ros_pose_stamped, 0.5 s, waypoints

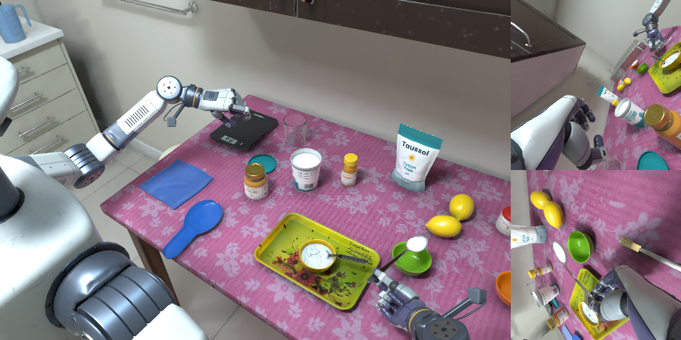R 506 -416 86, 34 94 1, 42 -14 -90, 0, tips 16 40 124, 20 54 124, 4 50 123, -10 40 66, -21 39 60. L 685 93 202, 46 -41 -79, -17 83 -53, 14, tips 17 -26 107, 17 -68 107, 6 -43 74, -10 -40 66, -21 -39 60. Base. Camera -6 -521 837, 57 48 -67, 60 -80 -7
right_pose: {position: {x: 0.5063, y: -0.4156, z: 0.0856}, orientation: {x: -0.703, y: -0.038, z: -0.278, w: 0.654}}
right_gripper: {position: 0.0000}
right_thumb: {thumb_x: 0.0156, thumb_y: 0.0403, thumb_z: 0.1242}
right_index: {index_x: 0.0195, index_y: 0.0541, index_z: 0.1240}
right_middle: {middle_x: 0.0038, middle_y: 0.0498, middle_z: 0.1232}
right_ring: {ring_x: -0.0099, ring_y: 0.0401, ring_z: 0.0661}
right_little: {little_x: -0.0213, little_y: 0.0392, little_z: 0.0596}
left_pose: {position: {x: 0.6853, y: 0.0933, z: 0.2020}, orientation: {x: -0.147, y: 0.934, z: -0.253, w: 0.204}}
left_gripper: {position: 0.0142}
left_thumb: {thumb_x: 0.0175, thumb_y: -0.0263, thumb_z: 0.1066}
left_index: {index_x: 0.0175, index_y: -0.0677, index_z: 0.1074}
left_middle: {middle_x: 0.0058, middle_y: -0.0432, middle_z: 0.0744}
left_ring: {ring_x: -0.0099, ring_y: -0.0400, ring_z: 0.0659}
left_little: {little_x: -0.0214, little_y: -0.0394, little_z: 0.0595}
base: {forward: 0.0000, left: 0.0000, turn_left: 0.000}

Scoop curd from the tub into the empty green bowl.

right_pose: {position: {x: 0.5035, y: -0.4239, z: 0.0833}, orientation: {x: -0.821, y: -0.014, z: -0.172, w: 0.544}}
right_thumb: {thumb_x: 0.0142, thumb_y: 0.0560, thumb_z: 0.1181}
right_index: {index_x: 0.0199, index_y: 0.0434, index_z: 0.1198}
right_middle: {middle_x: 0.0041, middle_y: 0.0471, middle_z: 0.1219}
right_ring: {ring_x: -0.0099, ring_y: 0.0402, ring_z: 0.0665}
right_little: {little_x: -0.0210, little_y: 0.0392, little_z: 0.0593}
left_pose: {position: {x: 0.6853, y: 0.0934, z: 0.2020}, orientation: {x: -0.147, y: 0.934, z: -0.253, w: 0.204}}
left_thumb: {thumb_x: 0.0176, thumb_y: -0.0256, thumb_z: 0.1069}
left_index: {index_x: 0.0171, index_y: -0.0683, index_z: 0.1076}
left_middle: {middle_x: 0.0058, middle_y: -0.0432, middle_z: 0.0745}
left_ring: {ring_x: -0.0100, ring_y: -0.0400, ring_z: 0.0658}
left_little: {little_x: -0.0210, little_y: -0.0394, little_z: 0.0593}
base: {forward: 0.0000, left: 0.0001, turn_left: 0.000}
